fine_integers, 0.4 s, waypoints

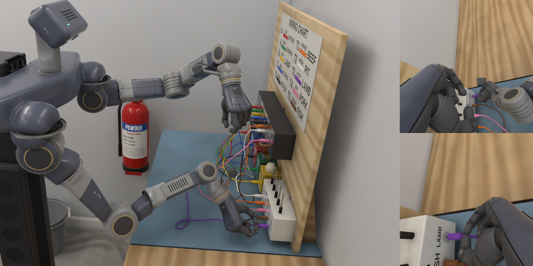R 679 -76 47, 87 15 -46, -8 -89 -45, 0, tips 17 37 106, 19 53 109, 7 45 63, -10 43 56, -22 42 51. L 562 14 329, -1 3 -100, -39 92 3, 10, tips 17 -29 107, 18 -65 108, 6 -43 74, -10 -40 66, -21 -39 59. Base. Camera 489 -1023 786, -1 91 -41, 100 5 7
67886,-7600,4748,-23738,4342,-13766,0,1659,3665,10648,1884,5278,10885,661,4467,6282,-1045,4315,5561,-2200,4167,5072,56203,1444,32940,6223,-30707,-501,963,1747,-2935,10666,1766,-6477,10786,611,-4320,7420,-999,-4011,6598,-2118,-3948,5941,0,0,0

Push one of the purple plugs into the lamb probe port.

69402,-7456,4872,-23667,4325,-13853,0,1970,5456,9555,2284,3568,9584,660,4475,6283,-1067,4344,5535,-2158,4162,5074,56264,1439,32898,6223,-30709,-502,950,1745,-2871,10721,1720,-6414,10768,609,-4318,7428,-1005,-4009,6584,-2091,-3951,5883,-12,11,-2
